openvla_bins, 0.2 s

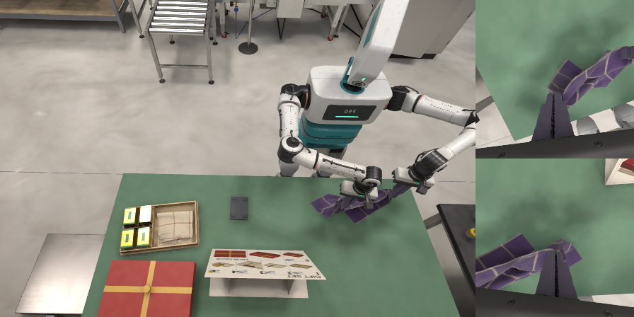R 472 203 1113, -2 54 84, -98 -19 11, 2. L 661 152 1074, -2 55 83, -97 -20 11, 2. Base. Camera 2017, 2 -53 -84

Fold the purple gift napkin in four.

122 96 110 129 128 126 5 126 99 118 124 99 89 11 128 128 128
